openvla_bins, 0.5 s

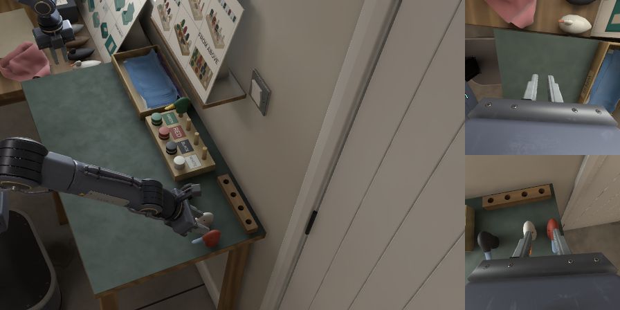R -84 179 1522, 51 36 78, 34 75 -57, 41. L -536 -301 1784, -3 61 79, 90 -33 28, 18. Base. Camera 1362, 11 -64 -76

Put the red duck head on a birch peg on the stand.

141 153 140 128 128 128 95 128 128 128 128 128 128 42 128 128 128
